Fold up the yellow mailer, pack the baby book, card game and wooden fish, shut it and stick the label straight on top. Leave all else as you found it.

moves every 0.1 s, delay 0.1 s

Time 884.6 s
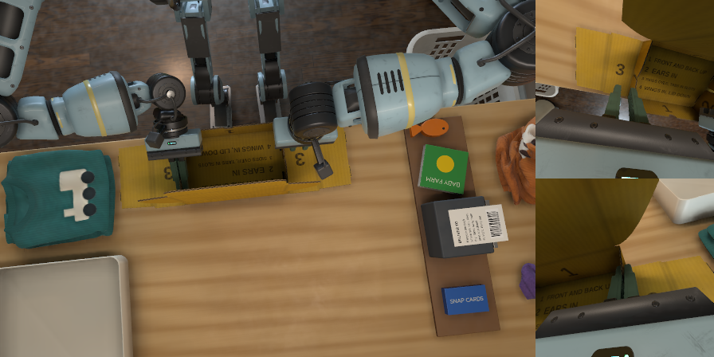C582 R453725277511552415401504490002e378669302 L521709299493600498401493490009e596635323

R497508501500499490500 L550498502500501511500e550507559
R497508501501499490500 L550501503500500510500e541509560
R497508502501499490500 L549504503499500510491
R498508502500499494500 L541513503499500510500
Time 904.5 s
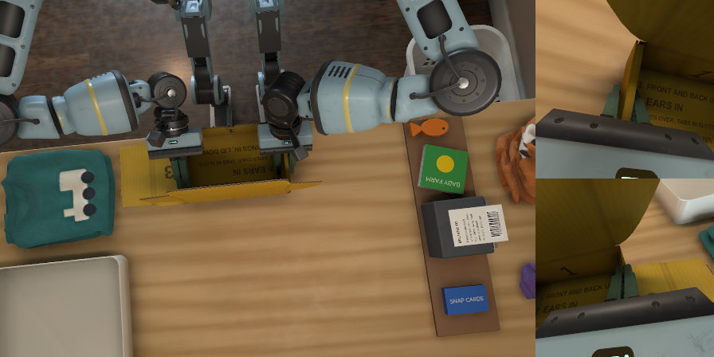C582 R453725277509552415401499489002e379669301 L509734290502587450400497492015e575649308

L505521496494498496495
hold
L505521496494498496496
L505521496494498496505
hold
hold
L505521496494498496505
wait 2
L505519495494498496492
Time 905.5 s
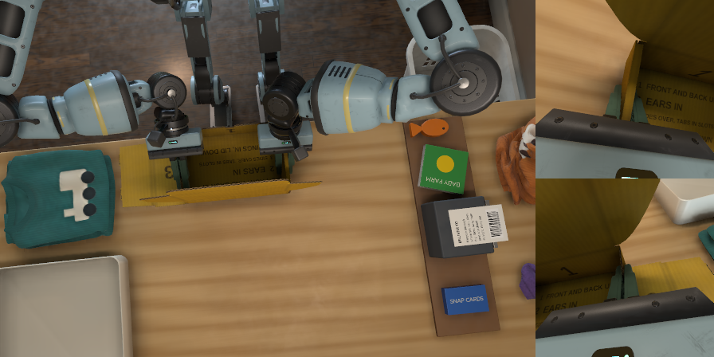C582 R453725277509552415401499489002e379669301 L509734290502587450400497491013e575649308

L505518495
L503516495
L503515495
L502513495
L502511495
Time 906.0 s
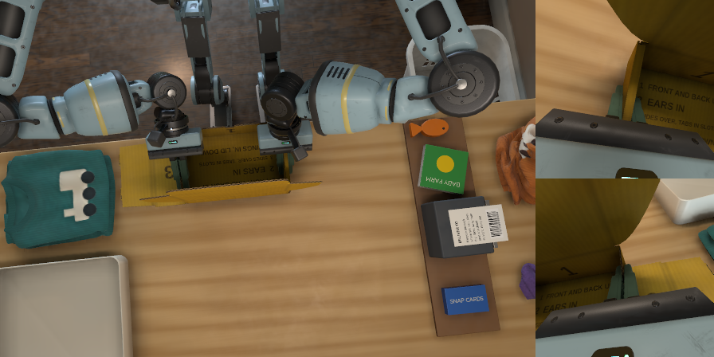C582 R453725277509552415401499489002e379670301 L510734290505587450401500490009e574649307

hold
hold
hold
L502511495493500499511
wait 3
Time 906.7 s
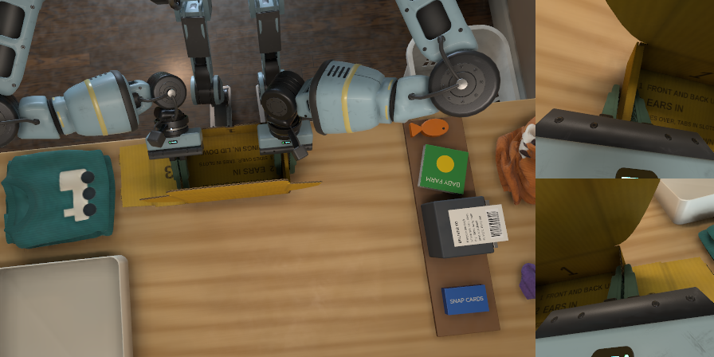C582 R453725277509552415401499489002e379669301 L509733290504586449400499490020e574649308

L503509497498500498500
L502502498501500499500
L502497499505499499500
L501495502510500500503
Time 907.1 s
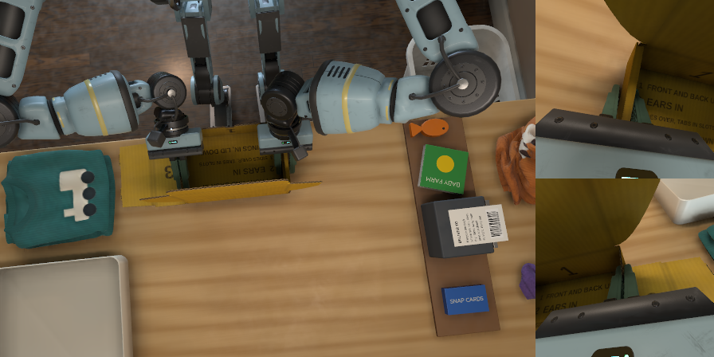C582 R453725277509552415401499489002e379670301 L510733290504588452400500490020e575647308

L500495505516500501500
L500496508518500502500
L499496508519500502500
L499496508519500502500
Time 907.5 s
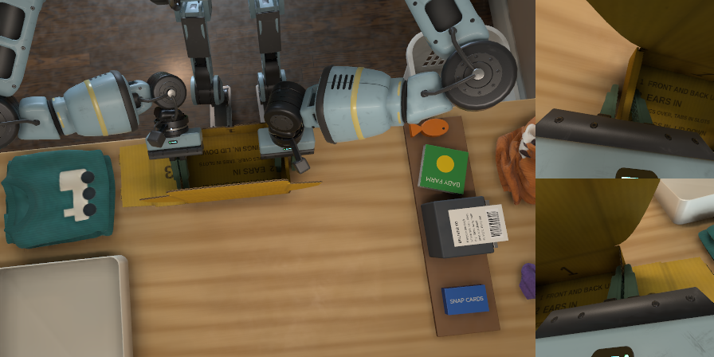C582 R453725277509552415401499489002e379669301 L510730292503596473401500490023e577642309

L499496508519500502500
L499496509520500502500
L499497507516500502500
Le498498499
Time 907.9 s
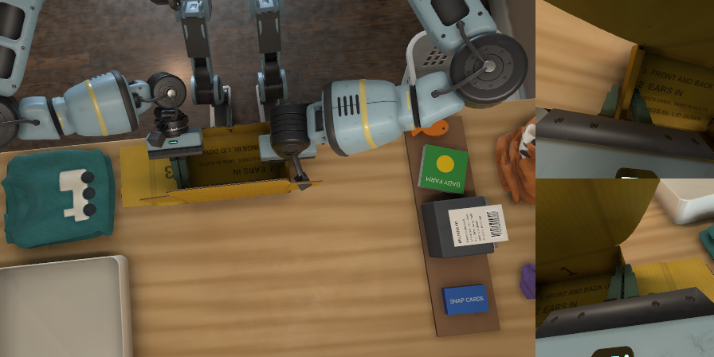C582 R453725277509552415401499489002e379669301 L509728296500600501401500490023e578641309

L500501501
hold
hold
hold
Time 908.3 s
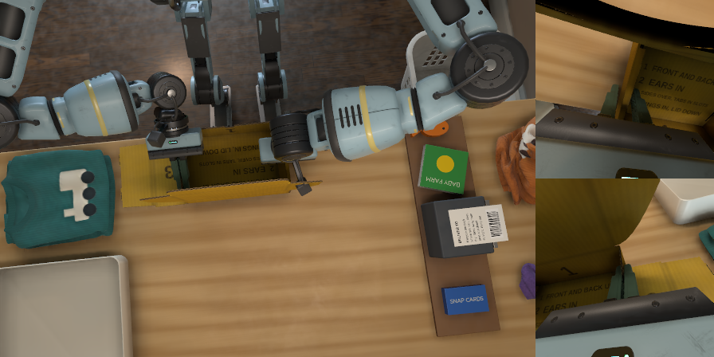C582 R453725277509552415401499489002e379670301 L509728296499600505401500490023e578640309

hold
L501502499
hold
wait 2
L501502496493500498500
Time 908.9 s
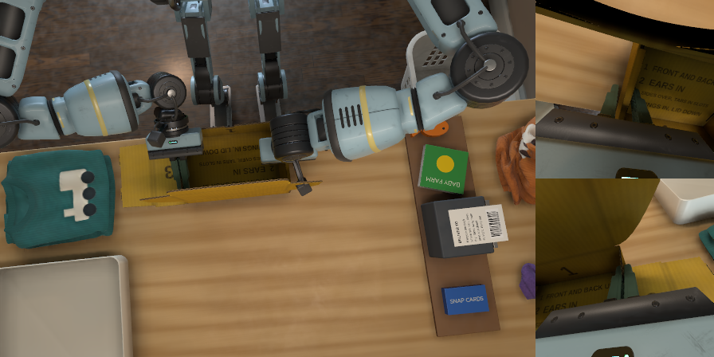C582 R453725277509552415401499489002e379670301 L509728296499600505401500490023e578640309

L501502493486500498500
L501502492482500498500
L501502492482500498500
L501502493482500498500
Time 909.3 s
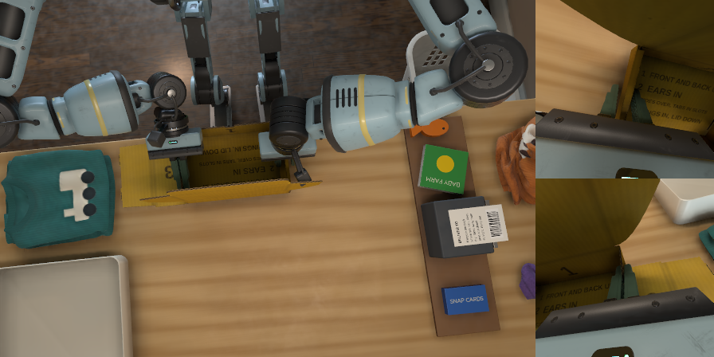C582 R453725277509552415401499489002e379670301 L510729294502598481400500490023e577640309

L501501493482500498497
L500502493482500498500
L500502492482500498500
L501502492482500498500
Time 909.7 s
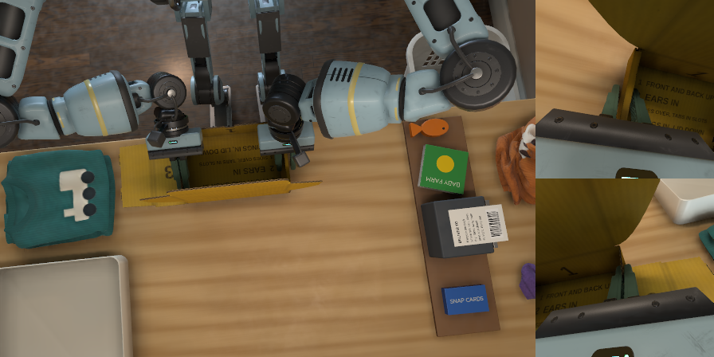C582 R453725277509552415401499489002e379670301 L510729291505589455401500490020e575643307

L501502493484500498500
L500505496490500499500e490508496
L500508498e493506498
L500509499
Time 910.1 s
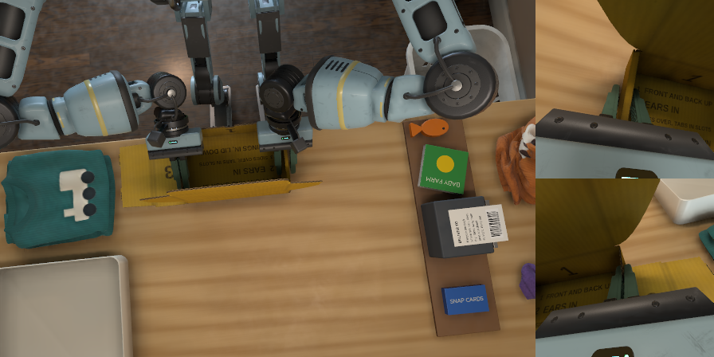C582 R453725277509552415401499489002e379670301 L510731289506581442401500490020e572647306

L501510499
L501510499
hold
hold
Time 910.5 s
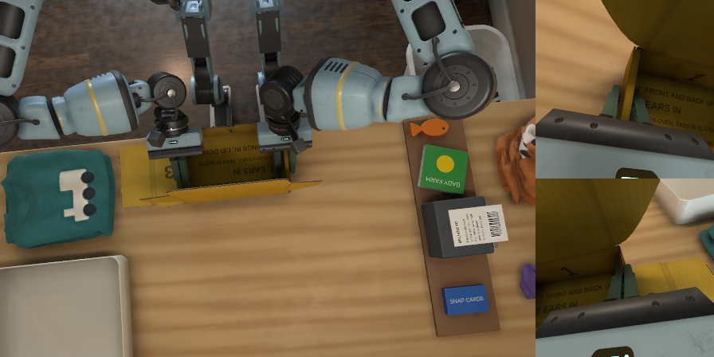C582 R453725277509552415401499489002e379669301 L510732289505582443401500490020e572648306

hold
L501507498498500499497
L501507498498500499496
hold
L502507498498499498497
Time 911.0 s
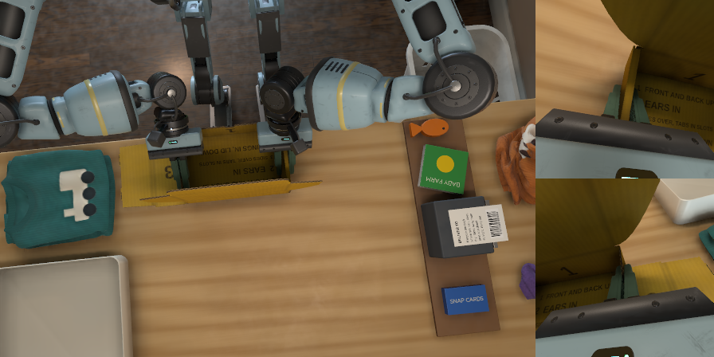C582 R453725277509552415401499489002e379670301 L509732289504582443400499491016e572648306

hold
L503507498498498498497
hold
hold
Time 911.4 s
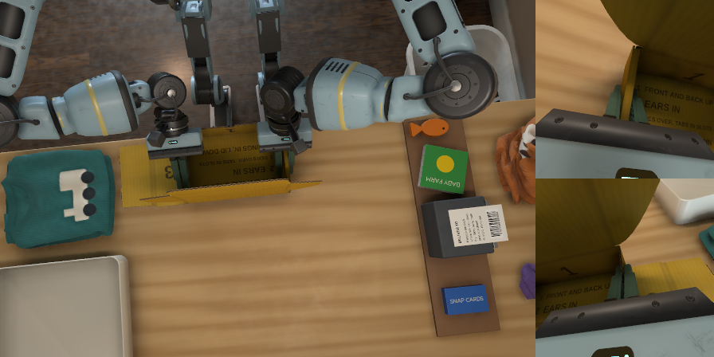C582 R453725277509552415401499489002e379670301 L509732289504582443400498490013e572648306

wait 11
L502507498498499498497
hold
hold
hold
hold
L502507498498499498497
hold
hold
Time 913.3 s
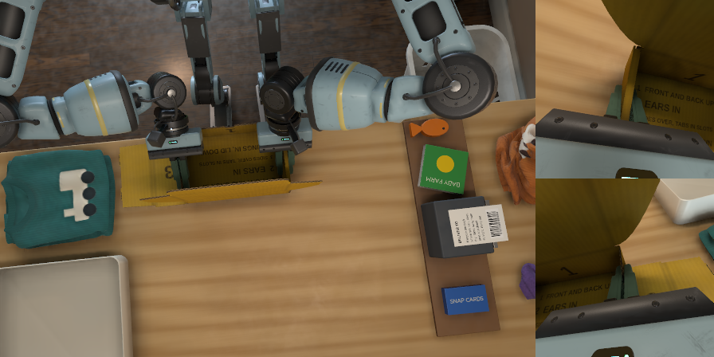C582 R453725277509552415401499489002e379670301 L509732289505582443401499490012e572648306

hold
L502507498498500498497
hold
L501507498498500499497
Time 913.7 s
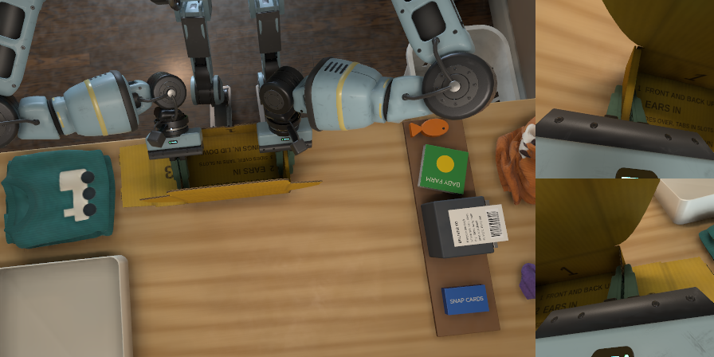C582 R453725277509552415401499489002e379670301 L510732289506582443401500489010e572648306

hold
hold
hold
L500507498498501499497
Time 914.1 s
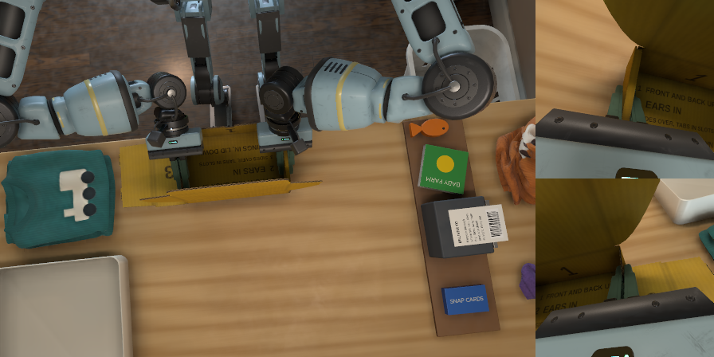C582 R453725277509552415401499489002e379670301 L510732289506582443401500489009e572648306

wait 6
L500504498
L500501498
L500497498
L500495498
L500495498
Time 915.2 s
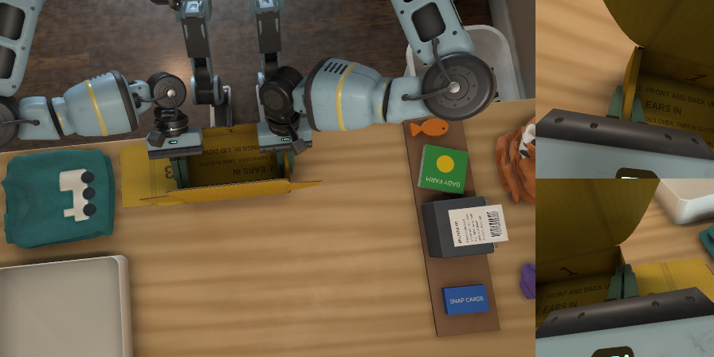C582 R453725277510552415401500489002e379670301 L510731289507582443401501489009e572647306

hold
hold
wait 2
L501501499
L501504499
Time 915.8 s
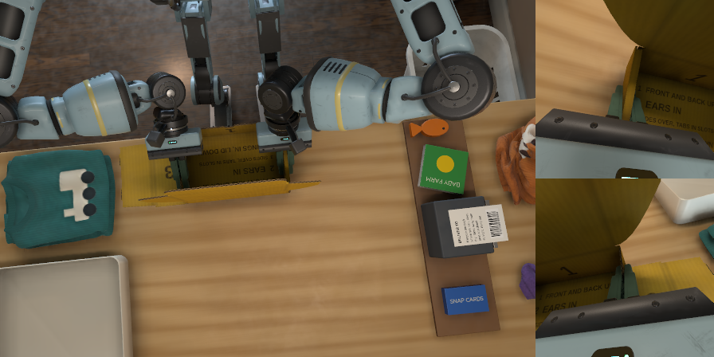C582 R453725277510552415401500489002e379670301 L510731289507582443401501489009e572647306

L501507498
L500508498
L501511498
L501514498
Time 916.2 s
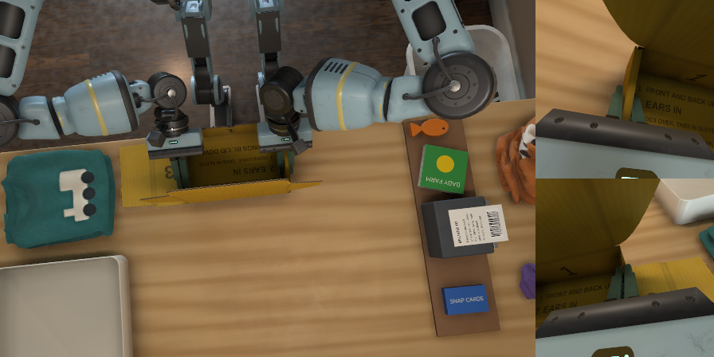C582 R453725277509552415401499489002e380669301 L510732289506582443401500489009e572648306

L501515498
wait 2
L500501498500500500500
hold
L500501498499500500509
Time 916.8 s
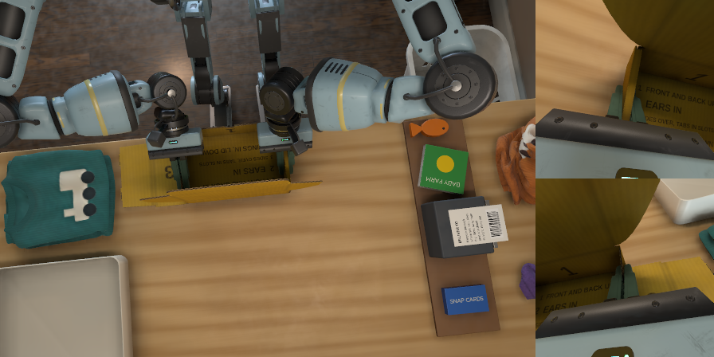C582 R453725277509552415401499489002e379670301 L510732289506583444401500490009e572648306

hold
L500500499500500500500
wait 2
L500501499
hold
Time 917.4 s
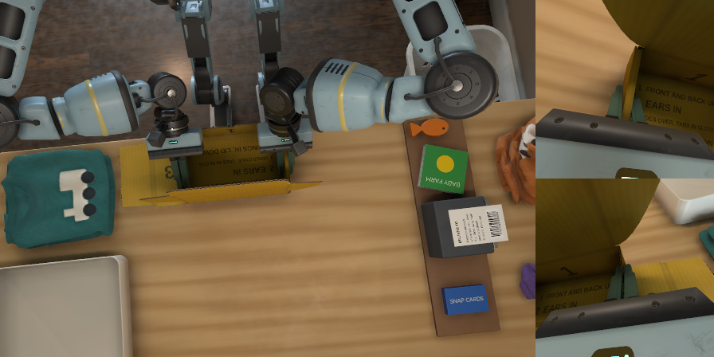C582 R453725277509552415401499489002e379670301 L510732289506583445401500490009e572647306

L500501499500500500510
L500501499500500500506
hold
hold
L500503499498500499500
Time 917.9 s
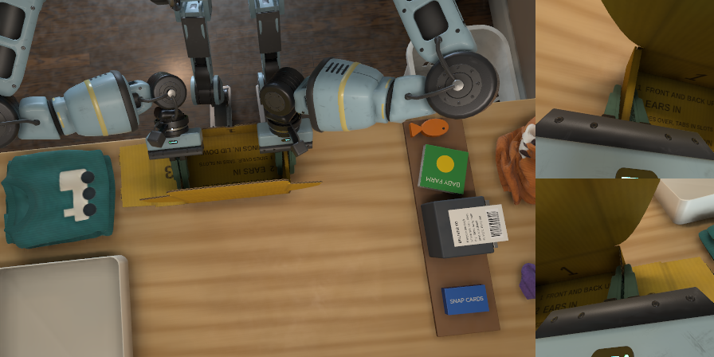C582 R453725277509552415401499489002e379670301 L510732289505583445401500490015e573647307

L500504499497500499500
L500503499497499499500
L501498500
L500496500
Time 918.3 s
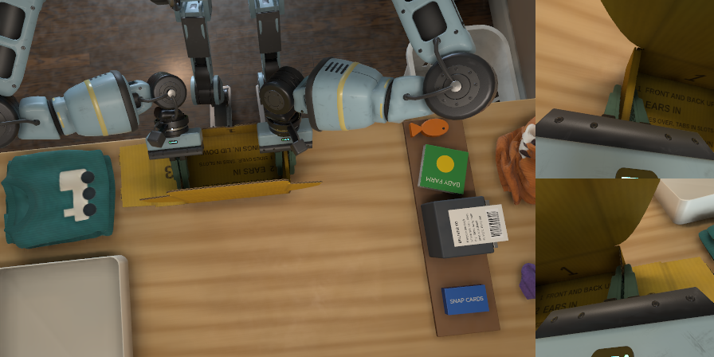C582 R453725277509552415401499489002e379670301 L510731289506582443401500489015e572648306

hold
hold
hold
hold
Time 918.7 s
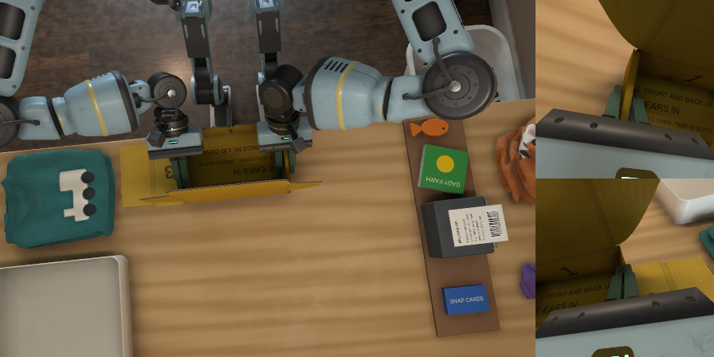C582 R453725277509552415401499489002e379670301 L510730289507581442401500489015e572647306

hold
hold
L500500499
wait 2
L500500499500500500497
L500500500500500500496
hold
L501500500500500500497
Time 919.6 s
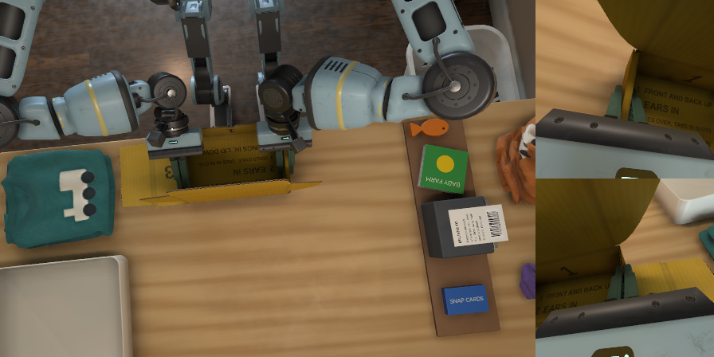C582 R453725277509552415401499489002e379670301 L510730289506581442401500489011e572647306

hold
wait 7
L500504499
L500507499
L500510499500500500496
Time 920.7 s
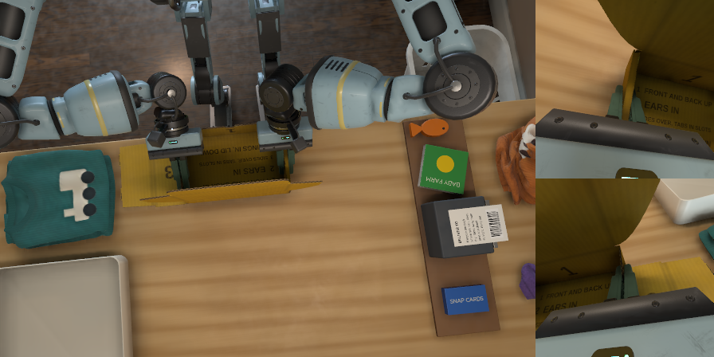C582 R453725277509552415401499489002e379669301 L510730289506581441401500490009e572647306

L500513499501500500497
L500515500
L500518500
L501519500
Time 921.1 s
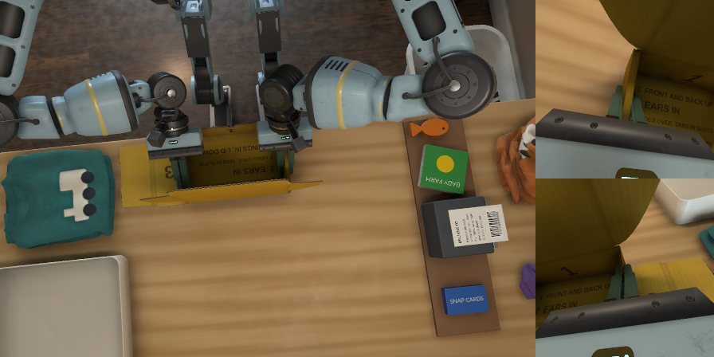C582 R453725277509552415401499489002e379669301 L510731289506580441401500490009e572648306

hold
hold
hold
L500501498500500500500
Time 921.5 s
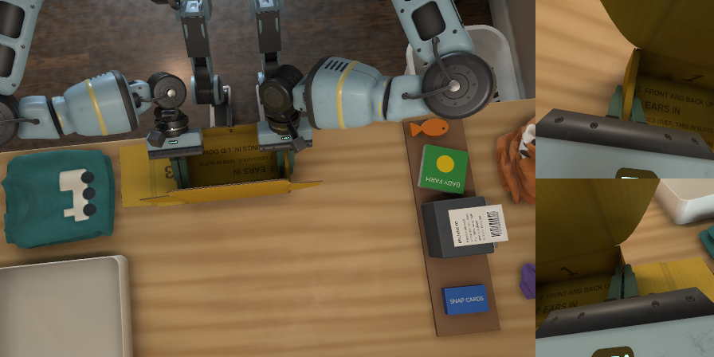C582 R453725277509552415401499489002e379669301 L510731289506581441401500490009e572648306

hold
hold
hold
L500501498500500500506
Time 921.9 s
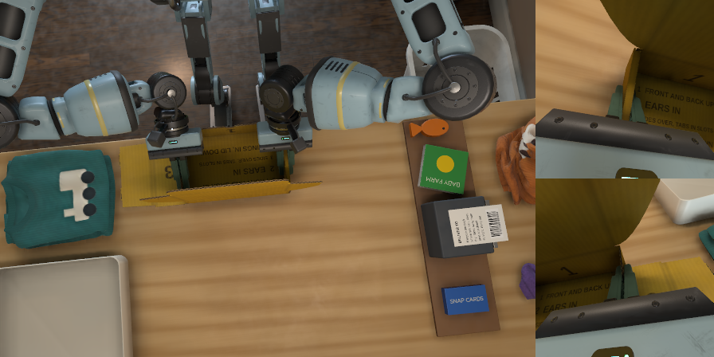C582 R453725277509552415401499489002e379670301 L510731289506581441401500490009e572648306

hold
hold
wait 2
L500504499
L500506500
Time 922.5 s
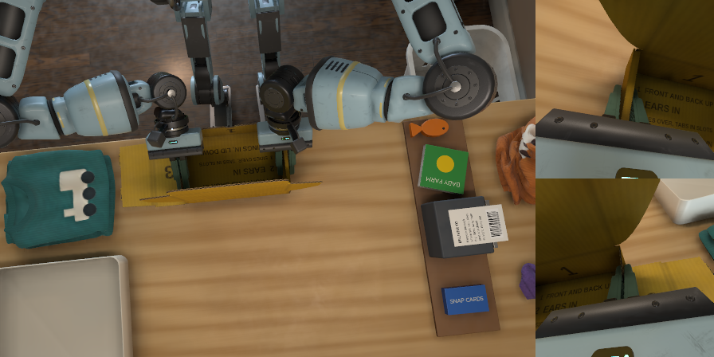C582 R453725277509552415401499489002e379670301 L510731289506581442400500490015e572648306

L500503500501499499500
L500497500501499499495
L499496500
L499497499499500500500
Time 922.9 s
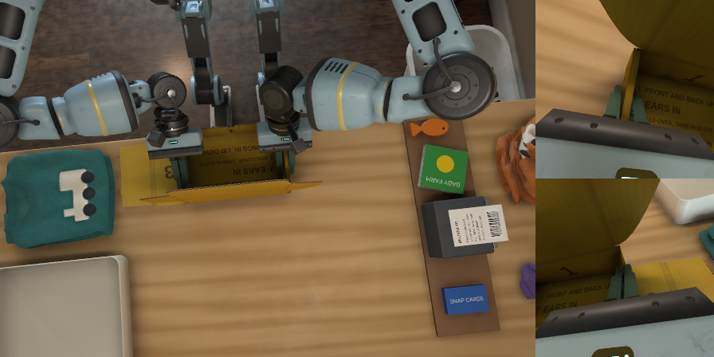C582 R453725277509552415401500489002e379670301 L510730289506582443401500490010e572647306

hold
hold
L500500500
hold
hold
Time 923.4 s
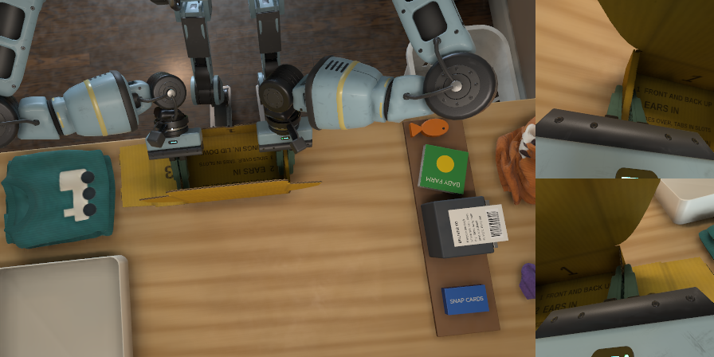C582 R453725277509552415401499489002e379670301 L510730289506581442401500490010e572647306

hold
L500503500
L500507500
L500509500
L500510499
